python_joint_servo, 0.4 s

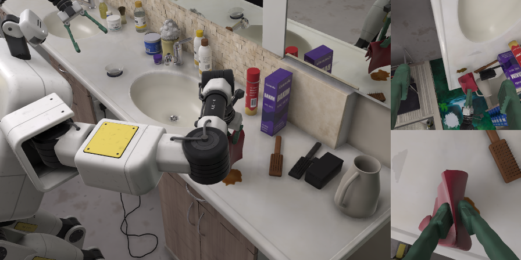R joints 123 56 -90 107 -71 -7 115, 629 -338 1025, 37 17 -91, 42 -91 0, 8. L joints 149 83 -101 112 -68 40 -151, 486 381 1174, 19 -68 -71, 92 -13 37, 124. Torso joints 449. Camera -115 -1143 1953, 46 63 -63, 79 -61 -4
right.servo_j([2.152, 0.984, -1.575, 1.874, -1.247, -0.114, 2.013])
right.gripper.move(0.008)
left.servo_j([2.607, 1.450, -1.761, 1.959, -1.195, 0.699, -2.635])
left.gripper.move(0.124)
torso.move(0.449)

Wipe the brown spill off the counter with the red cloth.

right.servo_j([2.150, 1.007, -1.570, 1.884, -1.249, -0.112, 2.008])
right.gripper.move(0.005)
left.servo_j([2.607, 1.450, -1.761, 1.960, -1.196, 0.698, -2.635])
